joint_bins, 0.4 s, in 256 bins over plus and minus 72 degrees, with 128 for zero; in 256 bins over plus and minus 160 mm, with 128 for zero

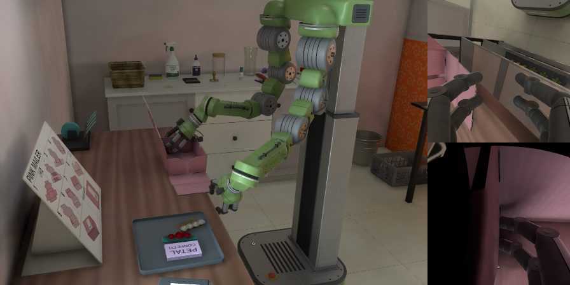R joints -23 -24 49 78 -1 -72 -47, 579 -72 837, 73 -3 -68, -2 100 -7, 3, tips 18 -13 144, 18 6 140, -18 4 143, -18 -15 144. L joints 42 1 52 34 97 -144 -55, 453 330 795, 11 -71 -70, -19 67 -72, 43, tips 19 30 147, 18 -30 146, -18 -30 147, -18 30 147. Torso joints 676. Base. Camera 783 1514 1475, -23 -90 -36, -97 24 2

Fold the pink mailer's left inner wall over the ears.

128 125 134 125 128 128 128 0 128 128 128 128 128 128 128 128 128 128 128 128 126 134 107 126 129 141 113 87 128 128 128 128 128 128 128 128 128 128 128 128 125 128 128 128
